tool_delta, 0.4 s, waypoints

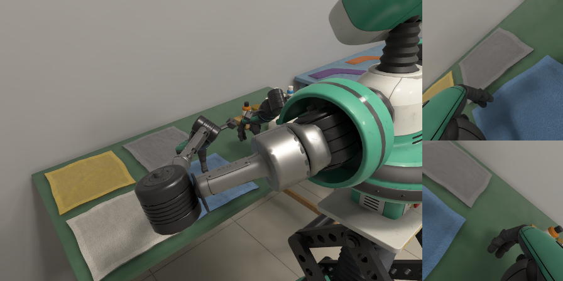R 118 600 952, 0 100 0, -57 0 82, 60, tips 15 9 125, 24 84 126, 6 84 125, -10 40 66, -22 39 60. L -75 601 812, 0 100 0, 56 0 -83, 96, tips 15 12 123, 24 -106 124, 6 -106 125, -10 -40 66, -21 -39 60. Base. Camera 694, -2 53 85, 100 4 0

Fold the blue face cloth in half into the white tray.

R499500500t500500500i499501500m500500500r500500500l500500500 L501500500500500500499t500501500i500499501m500501500r500500500l500500500 B500572501
